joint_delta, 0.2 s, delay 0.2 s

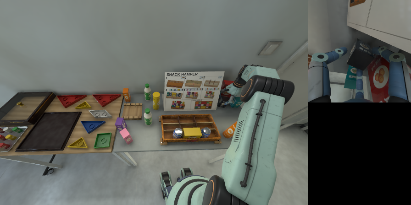R joints 40 55 53 6 65 -17, 492 -430 873, 0 -1 -100, 91 -42 0, 69, tips 0 -43 146, 37 21 147, -37 21 146. Torso joints 248. Base. Camera 49 199 1490, 62 -9 -78, -14 -99 0

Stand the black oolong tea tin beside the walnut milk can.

R500499504500496500491t500505500i496497500m504498500 B500500500
